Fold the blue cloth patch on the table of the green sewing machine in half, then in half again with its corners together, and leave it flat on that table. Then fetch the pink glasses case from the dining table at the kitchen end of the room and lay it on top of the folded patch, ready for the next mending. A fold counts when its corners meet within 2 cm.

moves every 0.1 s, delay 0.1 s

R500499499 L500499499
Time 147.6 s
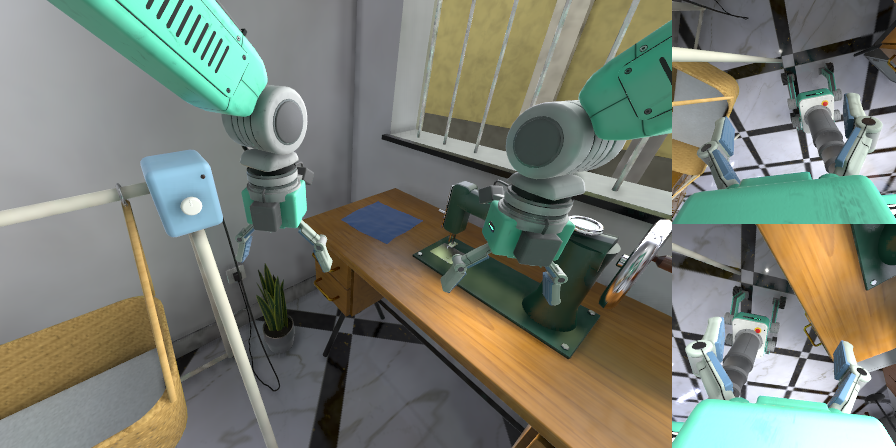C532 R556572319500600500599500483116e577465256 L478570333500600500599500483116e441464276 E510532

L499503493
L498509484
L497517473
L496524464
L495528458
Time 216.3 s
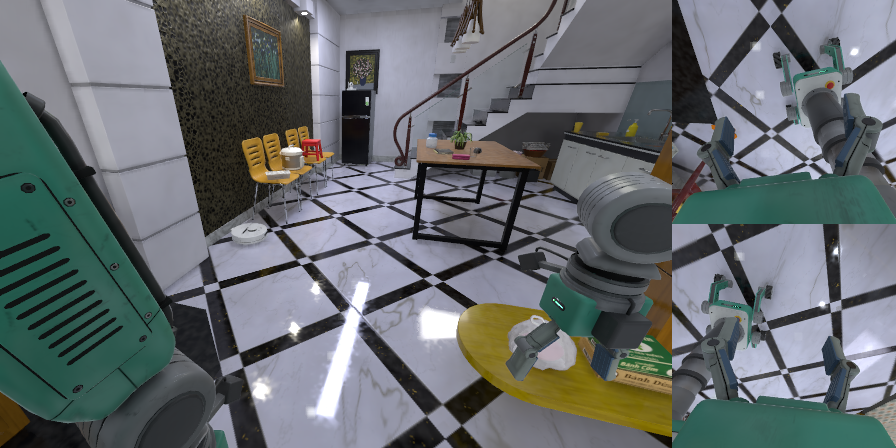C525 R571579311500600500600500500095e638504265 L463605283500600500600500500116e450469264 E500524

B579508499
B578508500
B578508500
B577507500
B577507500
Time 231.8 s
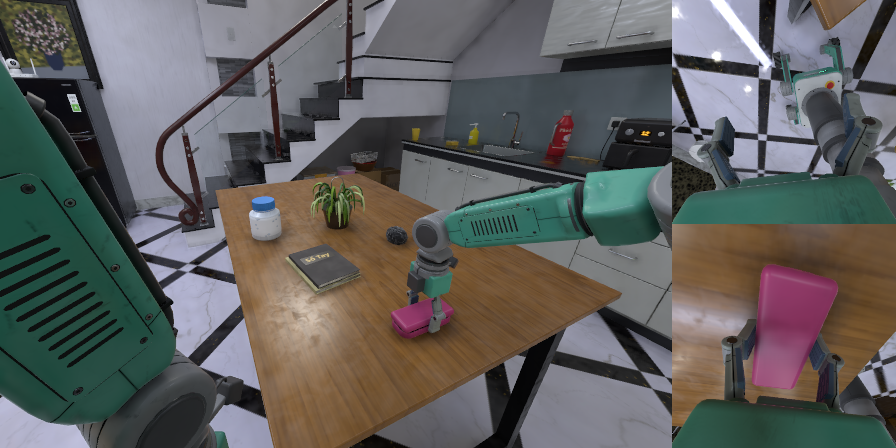C525 R549613371500600500542500409059e591522306 L463605283500600500600500500116e451469263 E500524

R499478499501500500504
R499464499e503487495
R500455497e504484494
R503452490499499499500e508478489
R506455482500497500500e513474486
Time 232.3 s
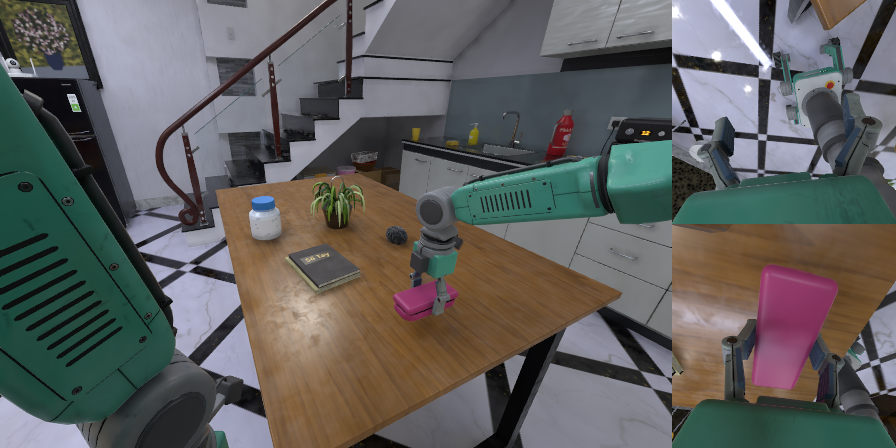C525 R549598370500600501542501409059e592516303 L463605283500600500600500500116e451469263 E500524

R509468474500489500500e521479484
R512481468499481500500e526486484
R515492462499476500500e531490482
R517497456499475500500e534492479
R519500452500475499500e536495477
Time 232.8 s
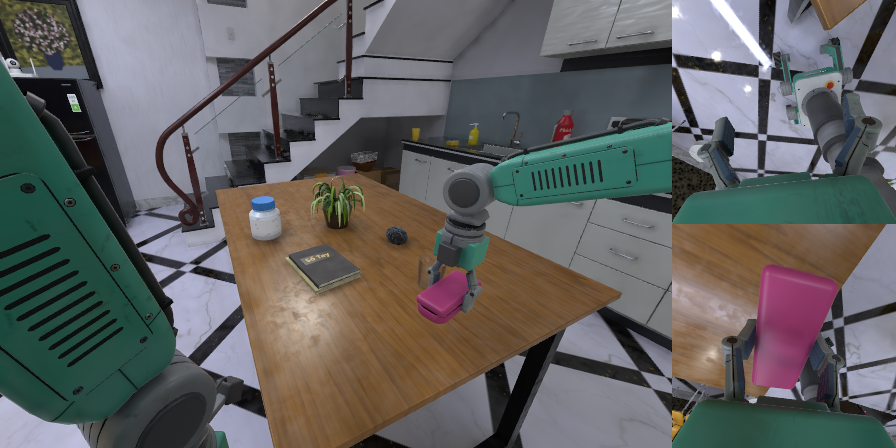C525 R555587355500600500566501425059e605504294 L463605283500600500600500500116e451469263 E500524

R519501451500475499500e536498476
R518502452499475500500e535500476
R518502452499476500500e533502475
R519502451499475499500e533505473
R519502451499475499500e533507472
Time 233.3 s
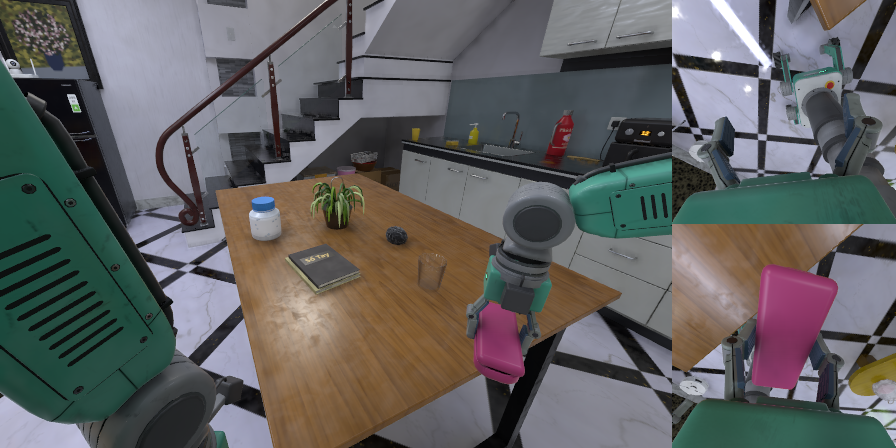C525 R565588330500600501592501461059e624502280 L463605283500600500600500500116e451469263 E500524

R518501454499477500500e531509472
R516501459499479500500e527510474
R512501468499484499500e520509480
R508500477500489499500
R503499488500494500500
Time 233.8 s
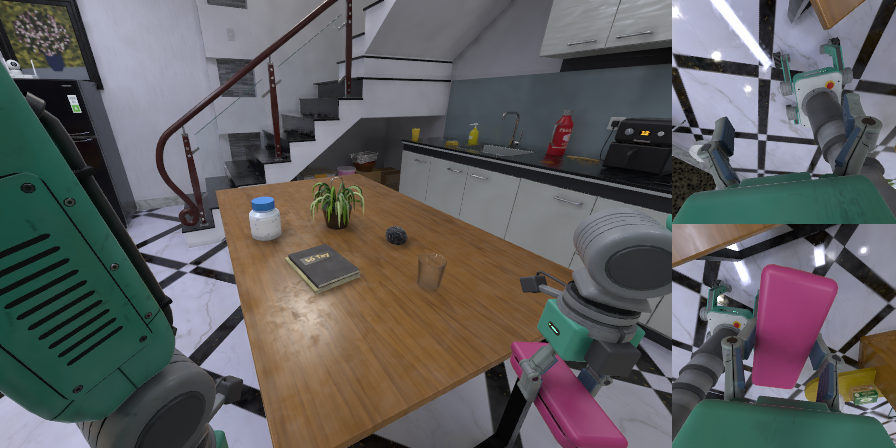C525 R573589310500600500600500496059e639507266 L463605283500600500600500500116e450469264 E500524

hold
hold
hold
hold
hold
B498500496
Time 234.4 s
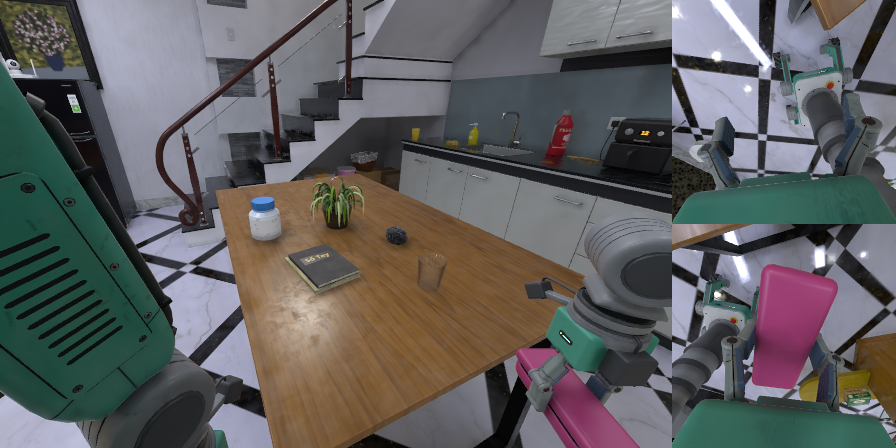C525 R574590308500600500600500500059e641507264 L463605283500600500600500500116e450469264 E500524

B494500489
R500498498 B489500481
B485500473
B481501466
B477501458
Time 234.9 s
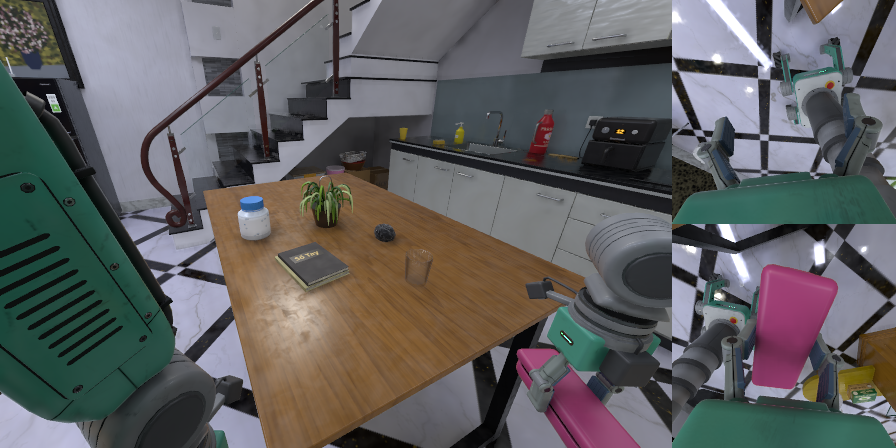C525 R574590308500600500600500499059e641508264 L463605283500600500600500500116e451469263 E500524

B472501451
B469501444
B465502438
R499498499500500499500 B462503432
B460503428
